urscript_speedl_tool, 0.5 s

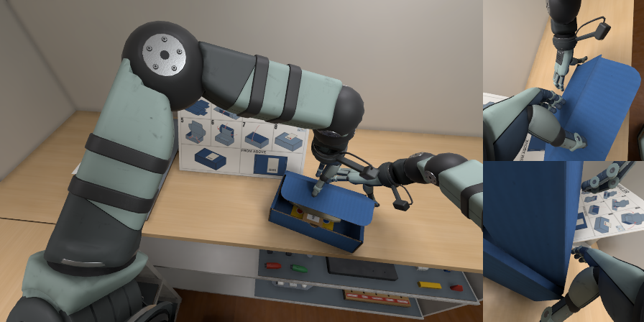R 322 553 378, -1 100 0, -79 -1 61, 81, tips 13 -31 89, 18 110 90, 3 110 91, -11 111 88. L 190 430 320, -19 95 -24, -60 -31 -74, 64, tips 13 -1 105, 18 -78 105, 3 -78 105, -11 -79 102. Base. Head 28 47. Camera 1414, 0 73 68, 100 0 0

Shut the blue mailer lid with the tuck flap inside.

speedl(in_tool([0.028, -0.003, 0.001, 0.00, 0.00, 0.00]), a=5) # right
rq_move(0) # right
set_thumb([0.000, 0.000, 0.000]) # right
set_index([0.000, 0.000, 0.000]) # right
set_middle([0.000, 0.000, 0.000]) # right
set_ring([0.000, 0.000, 0.000]) # right
speedl(in_tool([-0.004, -0.013, 0.014, 0.16, 0.00, 0.00]), a=5) # left
rq_move(55) # left
set_thumb([-0.002, 0.000, -0.002]) # left
set_index([0.000, 0.000, 0.000]) # left
set_middle([0.000, 0.000, 0.000]) # left
set_ring([0.000, 0.000, 0.000]) # left
set_base([0.000, 0.000, 0.000])
set_head([0.00, 0.00])
